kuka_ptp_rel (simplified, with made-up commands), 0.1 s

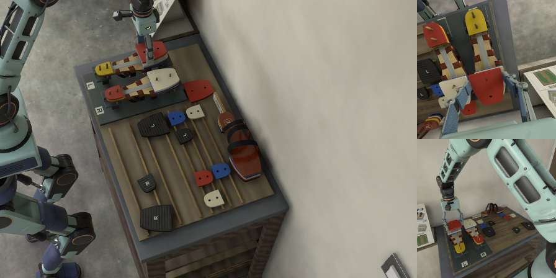R joints -30 37 -11 89 8 55 16, 536 204 144, 0 0 -100, 0 100 0, 84. Torso joints 335. Base. Camera 191 -1049 1612, 24 48 -84, 93 -37 5

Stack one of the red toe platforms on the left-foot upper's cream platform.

PTP_REL {A1 -0.04, A2 0.08, A3 0.03, A4 -0.17, A5 0.00, A6 0.07, A7 0.08}
GRIP(80.7)
